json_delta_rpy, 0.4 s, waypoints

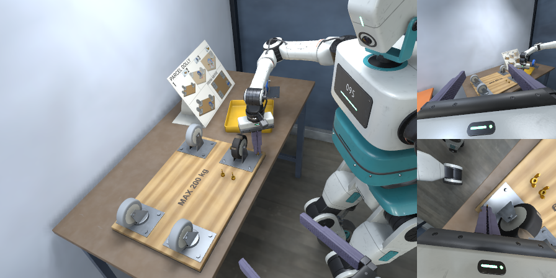R 372 -228 56, 0 0 -100, 100 1 0, 3. L 461 406 427, 46 -89 -7, -89 -46 3, 128. Base. Camera 536 686 919, 2 -77 -64, -98 10 -15

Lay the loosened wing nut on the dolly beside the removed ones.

{"right": {"position": {"x": 13.5, "y": 34.7, "z": 18.5}, "rotation": {"roll": 0.0, "pitch": 0.0, "yaw": -0.1}, "grip": 0.00}, "left": {"position": {"x": 0.0, "y": 0.0, "z": 0.1}}}
